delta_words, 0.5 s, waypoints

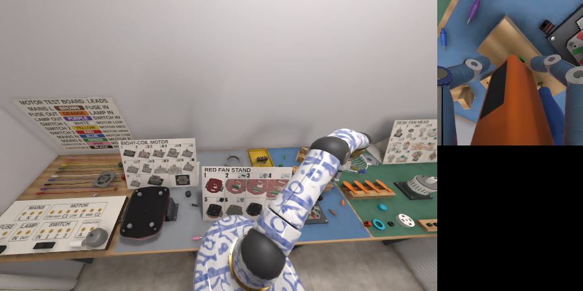R 596 674 449, 0 100 0, -96 0 -28, 56, tips 0 -36 147, 31 18 146, -31 18 146. Base. Head -15 45. Camera 1612, 0 71 71, 100 0 0

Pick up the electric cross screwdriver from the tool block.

R right 0 close 10t500510500i495497500m500500500 E501500
